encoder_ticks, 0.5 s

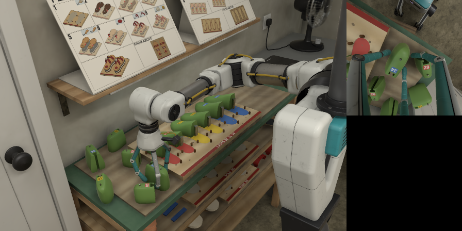R joints 79 17 -88 114 77 -94 5, 472 75 40, 0 0 -100, -1 100 0, 60, tips 0 -50 199, 25 14 199, -25 15 199. Torso joints 318. Base. Camera -148 606 785, 59 -61 -53, -74 -67 -5
2952,2246,1052,3340,2922,982,2105,60,0,-50,199,25,14,199,-25,15,199,318,0,0,2048

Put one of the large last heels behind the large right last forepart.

2952,2247,1052,3340,2922,982,2105,49,0,-50,199,17,10,199,-19,10,199,318,0,0,2048
